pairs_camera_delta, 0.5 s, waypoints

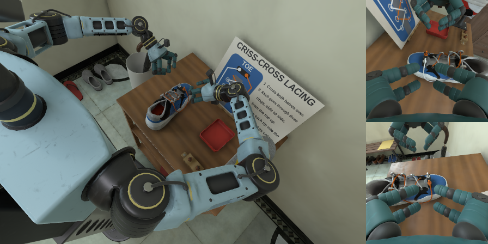R 45 -140 830, -66 -21 72, 70 -52 49, 23, tips 19 -20 109, 19 19 109, -19 19 110, -19 -19 110. L -53 -218 856, 56 73 39, -51 67 -54, 23, tips 19 20 110, 19 -19 110, -19 -19 110, -19 19 109. Base. Camera 820, 9 -43 -90

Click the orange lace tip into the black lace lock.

R: position x=+32 y=-5 z=-72 rotation rx=-5.3 ry=+3.6 rz=-3.7 grip=+13 thumb thumb_x=+0 thumb_y=-6 thumb_z=+2 index index_x=+0 index_y=+7 index_z=+1 middle middle_x=+0 middle_y=+8 middle_z=+1 ring ring_x=+0 ring_y=-7 ring_z=+1 | L: position x=-26 y=-50 z=-59 rotation rx=+3.4 ry=-4.7 rz=+4.1 grip=+14 thumb thumb_x=+0 thumb_y=+7 thumb_z=+2 index index_x=+0 index_y=-7 index_z=+2 middle middle_x=+0 middle_y=-7 middle_z=+2 ring ring_x=+0 ring_y=+7 ring_z=+2 | base forward=+0 left=-1 turn_left=+0.0
